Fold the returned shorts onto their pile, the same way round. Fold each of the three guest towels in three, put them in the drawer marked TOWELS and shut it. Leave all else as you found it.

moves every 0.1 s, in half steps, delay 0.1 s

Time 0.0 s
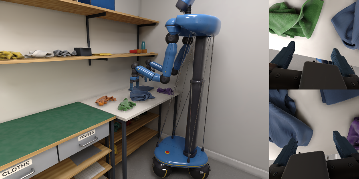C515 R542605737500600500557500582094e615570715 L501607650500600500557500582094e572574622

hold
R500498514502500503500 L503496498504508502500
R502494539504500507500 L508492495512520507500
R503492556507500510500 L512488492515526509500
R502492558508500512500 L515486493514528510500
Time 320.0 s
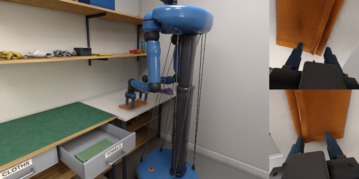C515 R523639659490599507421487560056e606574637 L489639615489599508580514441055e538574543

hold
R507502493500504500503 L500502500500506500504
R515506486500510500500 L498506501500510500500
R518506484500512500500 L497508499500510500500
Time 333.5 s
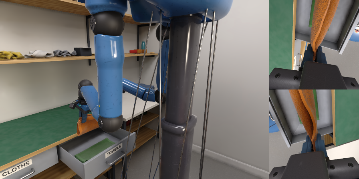C515 R458612516481597515424476560012e543575485 L423612472481597515576524440011e478575400

hold
hold
hold
hold
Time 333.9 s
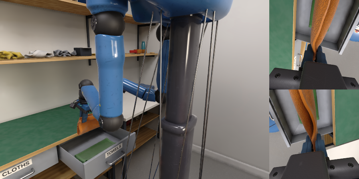C515 R458612517481597514424476560012e543575485 L424612473481597515576524440011e478575400

hold
hold
hold
hold
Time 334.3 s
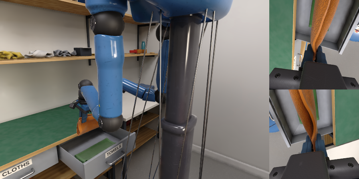C515 R458612517481597515424476560012e543575485 L423612473481597515576524440011e478575400

R486524519502500503500 L486524519502500503500
R469550537505500504500 L470550538505500504500
R463558546506500506500 L462558548506500506500
R464558544506500506500 L462556548507500507500
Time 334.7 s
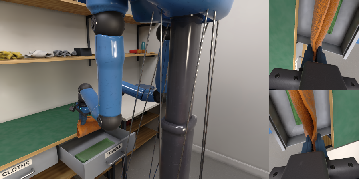C515 R454619522479596516424474560012e541575485 L420619478479596516576526440011e476575402

R469556537504502507500 L467556538506500506500
R474552526504500507500 L475554528504500507500
R476552522506500506500 L478552524504500507500
R476552522506500506500 L476552522506500506500
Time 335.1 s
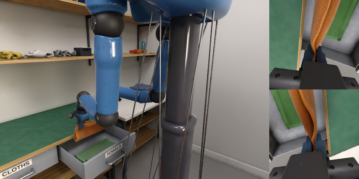C515 R447632530476595519426469559012e536574488 L413632486475595519574531441011e472574408

R475552524504500507500 L475552524506500506500
R475552524504500507500 L476552522506500506500
R482546516 L482544516
R491538508502500503500 L491538508502500503500
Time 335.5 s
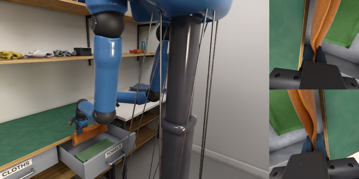C515 R442644534472593522427464558012e531574490 L407644491472593522573535442011e469573413

R496534505 L494534506
R498534504 L498536504
R496536505501500502500 L496536505502500503500
R498536504 L496534505
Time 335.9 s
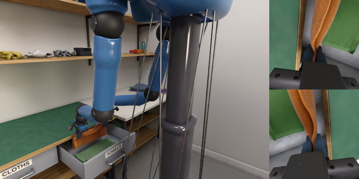C515 R441652536471593523427463558012e528573492 L406652492471593523573537442011e466573416

R507532496 L508534495500500500500
R519532485500500500500 L518532484499500498500
R526530478499500498500 L525530479
R526530478499500498500 L526528478499500498500
